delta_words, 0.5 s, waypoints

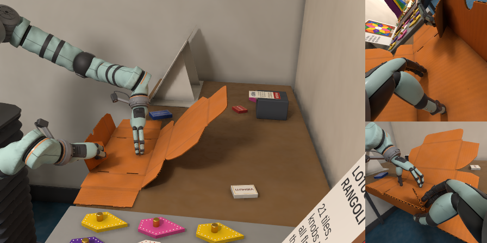R -242 512 996, -3 61 79, 99 -7 9, 26, tips 13 19 105, 18 60 105, 4 55 105. L -128 542 1123, 0 100 -1, -18 2 98, 76, tips 13 3 104, 18 -86 105, 4 -84 105. Base. Camera 556, 1 38 92, 100 -2 0

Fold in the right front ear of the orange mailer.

R right 8 down 2 away 4 close 26t504540481i499472490m500487494 L down 6 away 2 tipaway 1 close 2t500499500i500501500m500502501 B500500500
